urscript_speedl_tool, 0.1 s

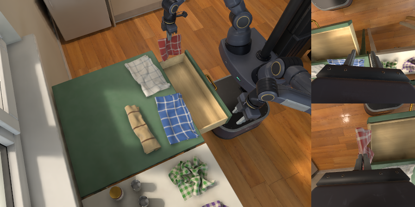R 51 974 974, 0 100 0, 38 0 -93, 4. L 345 921 426, -20 98 -3, 15 -1 -99, 46. Base. Camera 1867, -3 88 48, 100 3 0

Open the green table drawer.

speedl(in_tool([-0.001, -0.082, 0.058, 0.06, 0.01, -0.01]), a=5) # right
rq_move(242) # right
speedl(in_tool([0.000, 0.000, 0.000, 0.00, 0.00, 0.00]), a=5) # left
rq_move(149) # left
set_base([0.000, 0.000, 0.00])
